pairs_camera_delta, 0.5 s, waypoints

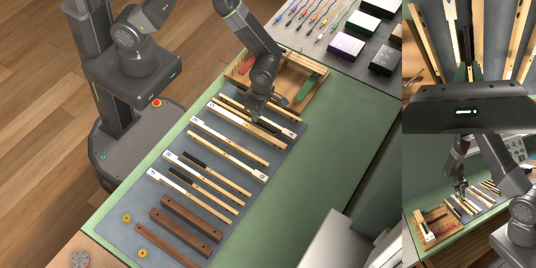R 191 -62 1478, 1 56 83, -59 67 -45, 17. Base. Camera 1258, -1 -56 -83

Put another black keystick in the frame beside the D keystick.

position x=-1 y=+12 z=+18 | base forward=+0 left=+0 turn_left=+0.0
